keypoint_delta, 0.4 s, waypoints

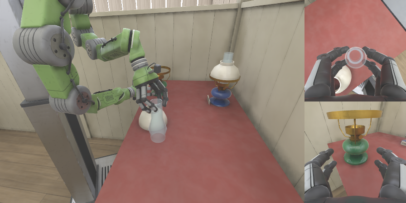R -40 398 891, 65 17 74, 75 0 -66, 105, tips 19 -60 146, 18 61 146, -18 60 147, -18 -60 147. L 3 291 478, 33 87 -36, -72 -1 -69, 29, tips 19 23 145, 18 -22 145, -18 -25 146, -18 26 146. Base. Camera 1277, -2 49 87, 100 5 0

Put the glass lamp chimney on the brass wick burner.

R500500500503500497496500503i500500500m500500500r500500500 L499431545523504524491504510t500495499i500508497m500512497r500486496 B500500500
